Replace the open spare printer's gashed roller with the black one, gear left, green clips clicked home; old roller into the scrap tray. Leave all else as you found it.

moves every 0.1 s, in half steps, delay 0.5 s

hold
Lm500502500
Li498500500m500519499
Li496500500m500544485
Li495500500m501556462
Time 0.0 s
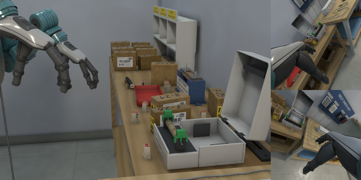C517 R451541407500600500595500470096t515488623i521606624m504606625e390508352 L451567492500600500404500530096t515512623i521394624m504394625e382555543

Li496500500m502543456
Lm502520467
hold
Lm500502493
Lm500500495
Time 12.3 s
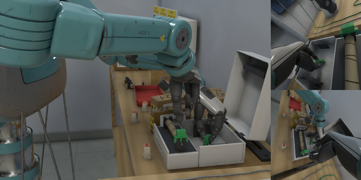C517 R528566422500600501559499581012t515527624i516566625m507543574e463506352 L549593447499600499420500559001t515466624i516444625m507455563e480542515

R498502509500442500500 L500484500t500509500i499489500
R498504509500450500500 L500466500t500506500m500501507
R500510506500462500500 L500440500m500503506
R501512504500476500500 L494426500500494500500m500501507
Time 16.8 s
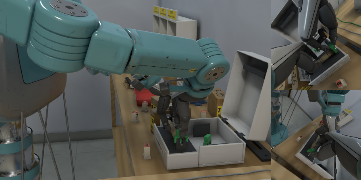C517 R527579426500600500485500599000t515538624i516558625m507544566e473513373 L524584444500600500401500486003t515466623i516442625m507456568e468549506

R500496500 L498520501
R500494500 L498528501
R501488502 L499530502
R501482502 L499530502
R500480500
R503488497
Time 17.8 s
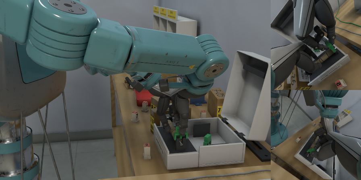C517 R526576426500600500485500599000t515538623i516558625m507545563e473512372 L524585444501600500401501485003t515467623i516442625m507456563e467549506

R502488499t503523490i504476489 L498506501t500501500i500499500
Rt503522491i504477490
R500498500t503521491i504478490
R500500500t503520492
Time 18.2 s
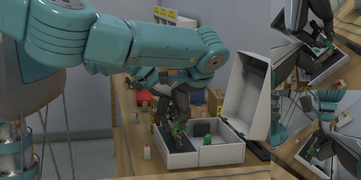C517 R526573426500600500485500599000t515538624i516558625m507545563e473510370 L524585444500600500401500485003t515467623i516442625m507456563e468549505

Lt501497500i501506498m499501511
Rt504522491i504477490 Lt501490498i502513496m499501508
Lt502483495i503519493m500500503
R500502500 L500500500t502480493i504521491m500500497
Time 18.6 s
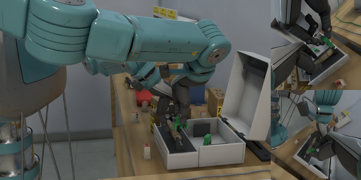C517 R527570426500600500485500599000t515538624i518558625m507545563e473509369 L524585444500600500401500486006t515469623i515439626m507456563e467549505

Lt502482494i504520493
R500502500i502476489 Lt502484494i503518493m500500497
Lt500484495m500500497
Lt499486496i499516494m500500497
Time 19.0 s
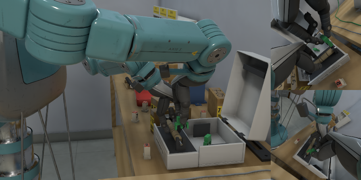C517 R527570426500600500485500599000t515537624i516558625m507545563e473509370 L524585444500600500401500486005t515469624i516439625m506457568e467549505

R499498498t505521492i504479491 Lt500489497i500513495m500499498
R502492491t505518493i504482492 Lm500499498
R501482481t504516494i503484493
R498470463t503514495i502485494 L500498500i502512496m500499499
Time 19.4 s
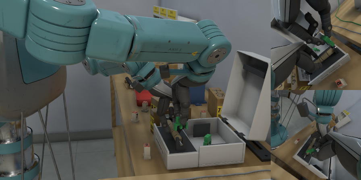C517 R527570426500600500485500599000t515537624i518558625m507545563e473509370 L524585444500600501401500485003t517467624i519441626m506457567e467549506

R494460445t502513495i500486494 L500492500e507496504
R485458427t502512496i501487495 L500482500
R476460417e468474434 L500474500i501512496
R472464419t502512496i502488496 L500466500
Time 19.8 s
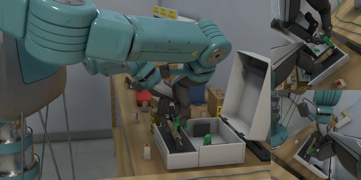C517 R527570426500600500485500599000t515537624i516558625m507545563e473509369 L524585444500600500401500486004t515468624i516441625m506456564e467549505

R475468428 L500460500
R480480447 L501454502
R488488466t502511497 L502452506500502500500
R496494485 L504454520500510500500
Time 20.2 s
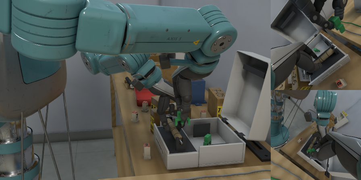C517 R526563417500600500485500599000t516537624i516558625m507545563e469505360 L524584444500600500401500486005t516468624i516440625m506455563e469549506

R499498496 L510460541500518500500
L515464566500528500500
L518468584501536502500e515490600
L518470591501540502500e512484611
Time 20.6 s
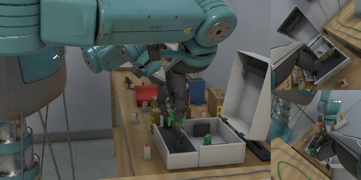C517 R520555399501600500485500599000t517536624i516558625m507545563e462502349 L524575444500600500401500486005t515468624i516441625m506455563e470547505

L517472587500540500500e506480605
L513480565500530500500e500484579
L508486541500518500500
L503492518
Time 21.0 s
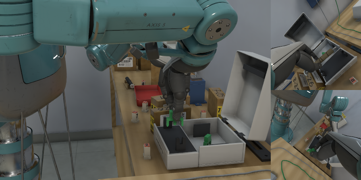C517 R519555397500600500485500599000t517536624i516558625m507545563e461501348 L526566452500600500400500498005t515468624i516441625m506455563e473547513

Rt500511496i502489496 L502498506
hold
L502500499500500500500
L500500500 B500501501
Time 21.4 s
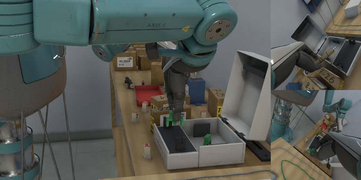C517 R519555398500600500485500599000t517536624i516558625m507545563e461501348 L529561470500600500403500525005t515468624i516441625m506455563e474543534

B498508509
R500500500 B495521523
B492535539
B490547552
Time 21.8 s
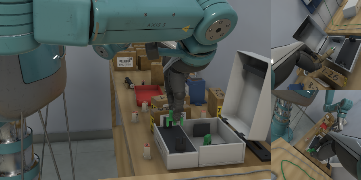C517 R519555398500600500485500599000t517536624i516558625m507545563e461501348 L530560472500600500404500528005t515468624i516441625m506455563e474542537

B487554560
B486556563
B487554561
B489548555
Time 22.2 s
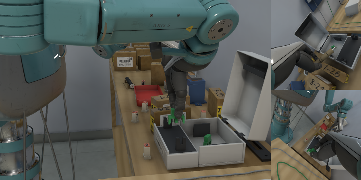C517 R521555404500600500482500598000t516536624i516558625m507545563e465501354 L529560479500600501403500525005t516468624i516441625m506455563e472542543

B491538543
B494525529
B497511513
hold
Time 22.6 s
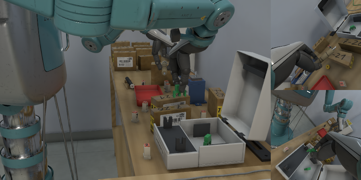C517 R528555449500600500465500594000t516536624i516558625m507545563e481501389 L523560524500600500400500508005t515468624i516441625m506455563e455542576

Lt500488496i502511496
hold
hold
hold
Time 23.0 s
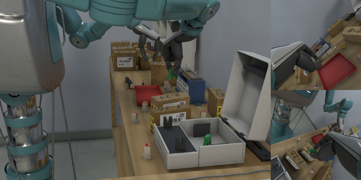C517 R527555484500600499453501588000t516536624i516558625m507545563e490501417 L512560558500600500400500495005t515468624i516441625m506455563e438542600

hold
L500512500
L501528502
L499552504500498500500
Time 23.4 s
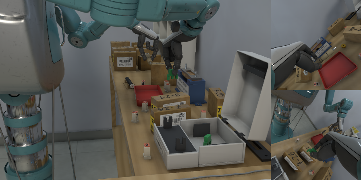C517 R528555484500600500453500588000t516536624i516558625m507545563e490501418 L512560557500600500400500494005t515468624i516440625m506455563e438542600

L499572502
L500582500
L500582500
L500582500
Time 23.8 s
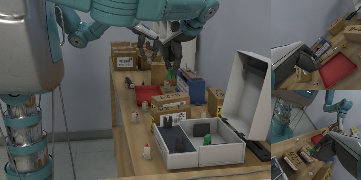C517 R528555484500600500453500588000t516536624i516558625m507545563e490501418 L512561558500600500400500494005t515468624i516440625m506455563e437542600

L500578500
L500568500
L500556500
L498542501
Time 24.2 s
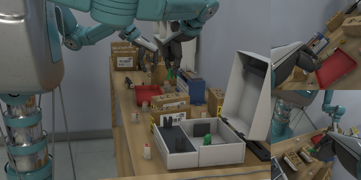C517 R527555484500600500453500588000t516536624i516558625m507545563e490501418 L512572558499600500400499493005t514468624i516440625m506455563e432545599

L500526500
L500514500
L500508500
hold
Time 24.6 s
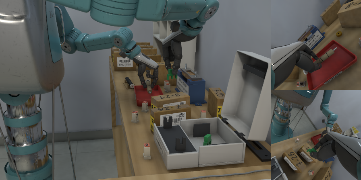C517 R527555484500600500453500588000t516536624i516558625m507545563e490501418 L512589558499600500400499493005t514468624i516440625m506455563e427548597

hold
hold
Lt501494499i501506499
L500498500t501500500i500501500
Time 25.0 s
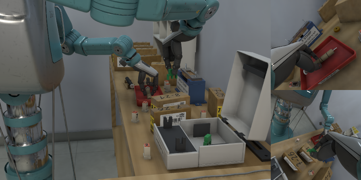C517 R527555484500600500453500588000t516536624i516558625m507545563e490501418 L512597558500600500400500493005t514468624i516440625m506455563e426549596

Lt500501500i500499500
Lt500502500i500499500
Lt500502500i500498500
L500496500t500502500i500497500
L500486500t500507500i499492500m500500502
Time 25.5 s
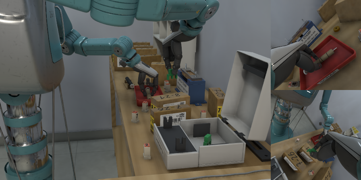C517 R527555484500600500453500588000t516536624i516558625m507545563e490501418 L512598558500600500400500493005t514468624i516440626m506455563e426549596

L500470500t500505500m500501507
L500446500m500500505e511490516
L500424500t501502500m500500503e518486518
L500406500m500502504e523484516
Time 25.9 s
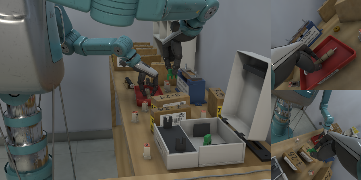C517 R527555484500600500453500588000t516536624i516558625m507545563e490501418 L512598558500600500400500493009t515471624i516438626m506455563e426549596

L499402502500504500500m500502504e526482517
L496418509500516500500m500501504
L492440515500532500500
L488464524500548500500m500499502
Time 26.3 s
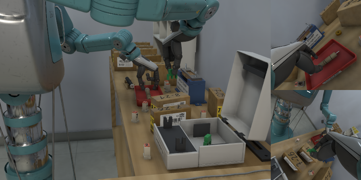C517 R527555484500600500453500588000t516536624i516558625m507545563e490501418 L512589558500600500400500493017t514476624i515430626m506456568e427548597

L486482529500558500500
L485490534501564502500
L485492534499566502500
L485492534498564501500
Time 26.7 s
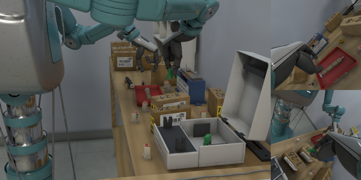C517 R527555484500600500453500588000t516536624i516558625m507545563e490501418 L511571559500600500400500501018t515477624i515430626m506458572e431544602

L483492534498564501500
L482492532500564500500
L484492532500566500500
L484492532500566500500
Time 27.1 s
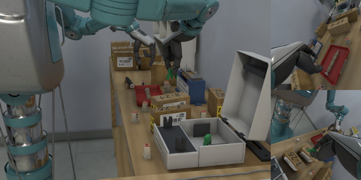C517 R527555484500600500453500588000t516536624i516558625m507545563e490501418 L508567566500600501410500543018t515477624i515430626m507457574e429535615

L484492532500564500500
L482494530501564502500
L484496532502566499500
L484500532506566498500
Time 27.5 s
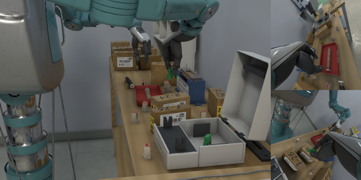C517 R527555484500600500453500588000t516536624i516558625m507545563e490501418 L505565573500600500439500579018t515477624i515430626m507457574e428526624

L482504532507566496500
L482504530507566496500
L484504530507564496500
L484504532507564496500
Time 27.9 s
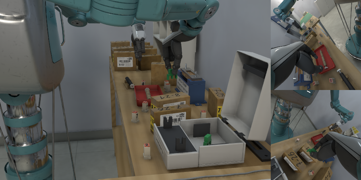C517 R527555484500600500453500588000t516536624i516558625m507545563e490501418 L501563580500600500482500598018t515477624i515430626m507457574e432522625

L482506532507564496500
L482506532507564496500e516474506
L484504532507562496500e515458514
L485504534509562495500e511454518
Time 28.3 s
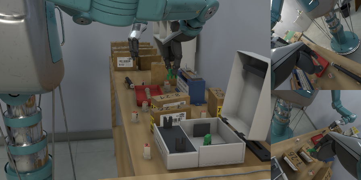C517 R527555484500600500453500588000t516536624i516558625m507545563e490501418 L498564587504600503530495595018t515477624i515430626m507457574e438520624

L482506532507564496500e506462515
L484514530507560496500e501472512
L485524527505552496500e498486507
L489538520503536497500
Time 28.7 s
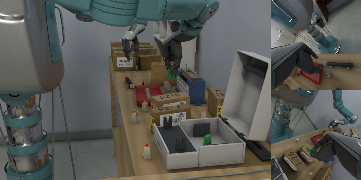C517 R527555484500600500453500588000t516536624i516558625m507545563e490501418 L494565593510599505570490571018t515477624i515430626m507457574e442516624

L495548510502520499500
L499542502
L500530500
Rt499510497i501488496 L500516500
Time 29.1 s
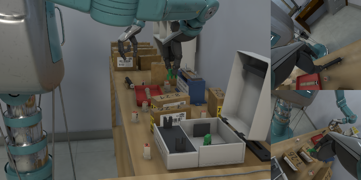C517 R527555484500600500453500588000t516536624i516558625m507545563e490501418 L491567600515599505593484534018t515477624i515430626m507457574e444508627

hold
hold
hold
Rt502511497
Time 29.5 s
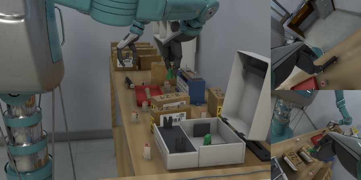C517 R528555484500600500453500588000t516536624i516558625m507545563e490501418 L490576602516599504596483521018t515477624i515430626m507457574e444510626

hold
hold
L501510498
L501524496499502498500
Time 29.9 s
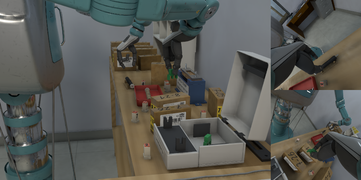C517 R527555484500600500453500588000t515536624i516558625m507545563e490501418 L490577602517599504596483521018t515477624i515430626m507457574e444511626

L501544496
L501558496
L501562498
L501556498t500498500i500505499
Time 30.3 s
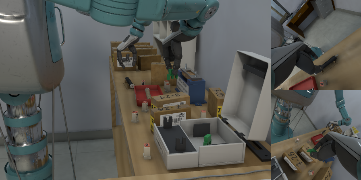C517 R527555484500600500453500588000t515536624i516558625m507545563e490501418 L490577602517599504596483521018t515477624i515430626m507457574e444511626

L500542500t500496500i500507499
L500530500i500506500
L500518500t500496500i500504500
L500508500t500497500i501504500
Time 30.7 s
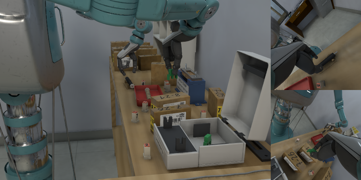C517 R527555484500600500453500588000t515536624i516558625m507545563e490501418 L491587601517598503596483520018t515477624i515430626m507457574e444514623

Lt500497500i501505500
Lt500497500
L500500500t499496500i500505500
Lt499500500i500501500
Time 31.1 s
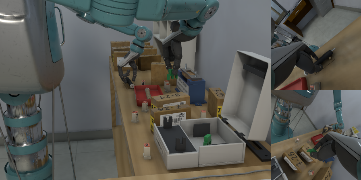C517 R527555484500600500453500588000t515536624i516558625m507545563e490501418 L491596601517598503596482520012t515473624i515436625m507457574e445518620

Lt500496499i500506498
Lt501490497i502511496m500500497
Lt501486496i502513495
Lm500500497
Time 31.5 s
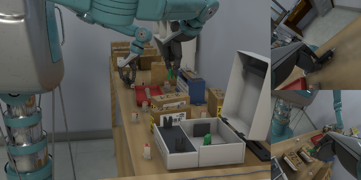C517 R527555484500600500453500588000t515536624i516558625m507545563e490501418 L491596601517598503596482520007t516471624i516440626m507457574e445519620

Li502513495m500500497
L500494500m500500497
L500488500t501486496i502512496m500500497
L500476500m500500497
L500464500
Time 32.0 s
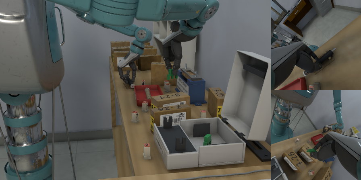C517 R527555484500600500453500588000t515536624i516558625m507545563e490501418 L491596601517598503596482520005t515470624i516442625m507457572e445519620

L500442500t502487496m500500497
L500422500
L501410496500496500500i502513495m500500497
L504408493498490501500
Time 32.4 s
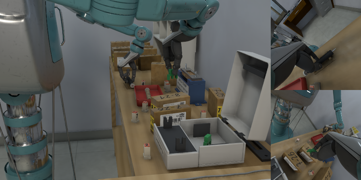C517 R527555484500600500453500588000t515536624i516558625m507545563e490501418 L491595601517598503596482520005t515470624i516442625m507457568e445518620

L509430481497476503500e507474508
L514454469495460504500m500499499
L517474460495446504500
L518484453493438504500
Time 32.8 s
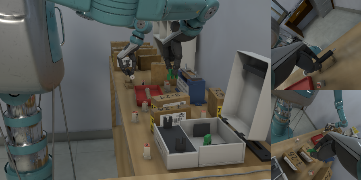C517 R528555484500600500453500588000t515536624i516558625m507545563e490501418 L491586601518598503596482520005t515469624i516442625m507456566e444514624

L519490451493434504500
L519490451493434504500
L521488452493434504500
L519488453493434504500
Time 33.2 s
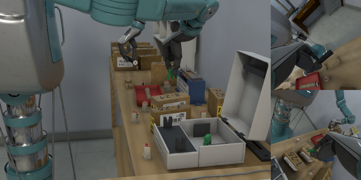C517 R527555484500600500453500588000t515536624i516558625m507545563e490501418 L492568597516599505591483537005t515469624i516442625m507456563e445509626

L519488451493434504500
L519488453492436502500
L519488453492436502500e486500508
L519488453493434504500
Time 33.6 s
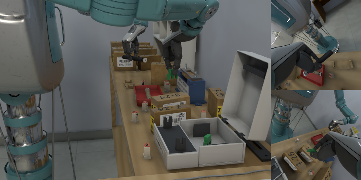C517 R527555484500600500453500588000t515536624i516558625m507545563e490501418 L496565587510599506565488575006t515469624i516442625m507455563e445511625

L519488453493434504500
L519490453494434502500
L518492453494434502500
L517496451496434501500
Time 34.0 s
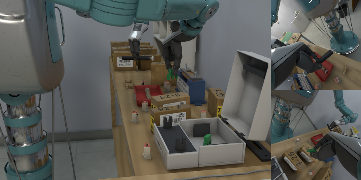C517 R527555484500600500453500588000t515536624i516558625m507545563e490501418 L500563577505600505523494597006t515469624i516442625m507455563e443513625

L517498451498434501500
L519500451498434501500
L516500449500434500500
L517500451500434500500
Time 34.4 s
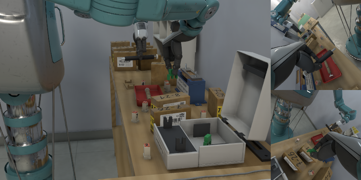C517 R528555484500600500453500588000t515536624i516558625m507545563e490501418 L504561568501600502481498598006t515469624i516442625m507455563e440513626

L519498453499434498500
L519498453499434498500
L519500453499434498500
L519500453500434500500
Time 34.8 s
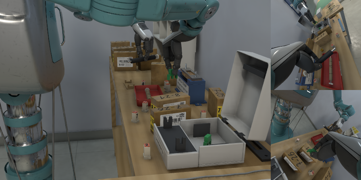C517 R527555484500600500453500588000t515536624i516558625m507545563e490501418 L508560556499600500433499575006t515469624i516442625m507455563e441517624

L519500451500434500500
L519500451502434499500
L518500453502436499500
L516498456502440499500e535506406
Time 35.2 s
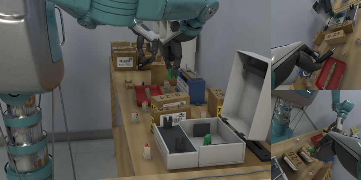C517 R527555484500600500453500588000t515536624i516558625m507545563e490501418 L512560546500600500407499536006t515469624i516442625m507455563e448525613

L513500465500454500500
L508500479499472498500
L504500491499486498500
hold
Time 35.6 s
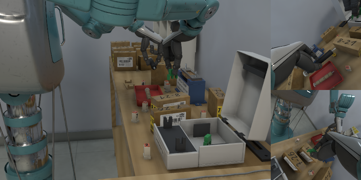C517 R527555484500600500453500588000t515536624i516558625m507545563e490501418 L516560535499600500401499488006t515469624i516442625m507455563e456532594

hold
B500499499
B501492491
B503478476
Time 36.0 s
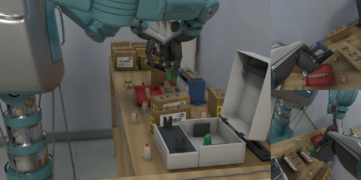C517 R528555484500600500453500588000t515536624i516558625m507545563e490501418 L518560528500600500411500455006t516469624i516442625m507455563e461533578

B504464460
L502500491502500501500 B505452447
B506445439
B506442435
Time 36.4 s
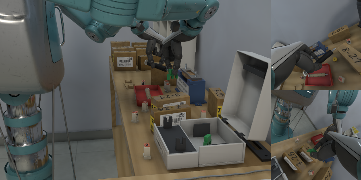C517 R527555484500600500453500588000t515536624i516558625m507545563e490501418 L518560528500600500412500453006t516469624i516442625m507455563e462533577

B505444437
B505451445
B504461456
B503474471
